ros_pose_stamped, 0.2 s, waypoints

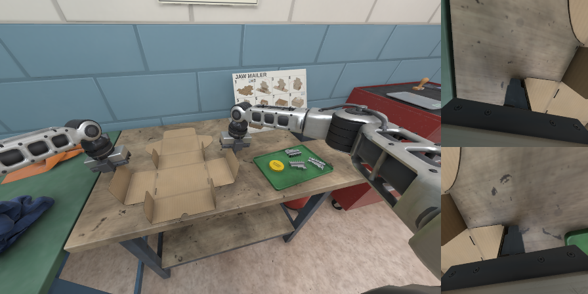R 549 -166 15, 0 14 -99, 1 -99 -14, 0. L 546 240 14, -1 -14 -99, 1 -99 14, 0. Base. Head -13 39. Camera 124 -20 445, 75 -18 -64, -23 -97 0
right_pose: {position: {x: 0.5495, y: -0.1658, z: 0.0147}, orientation: {x: -0.998, y: -0.005, z: 0.000, w: 0.070}}
right_gripper: {position: 0.0000}
left_pose: {position: {x: 0.5461, y: 0.2400, z: 0.0140}, orientation: {x: 0.997, y: 0.003, z: -0.003, w: 0.071}}
left_gripper: {position: 0.0000}
base: {forward: 0.0000, left: 0.0000, turn_left: 0.000}
head: {pan: -0.235, tilt: 0.689}

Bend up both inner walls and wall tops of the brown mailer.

right_pose: {position: {x: 0.5486, y: -0.1565, z: 0.0197}, orientation: {x: -0.997, y: -0.005, z: -0.001, w: 0.074}}
left_pose: {position: {x: 0.5459, y: 0.2309, z: 0.0190}, orientation: {x: 0.997, y: 0.007, z: 0.001, w: 0.077}}
base: {forward: -0.0003, left: 0.0000, turn_left: 0.000}
head: {pan: -0.233, tilt: 0.687}
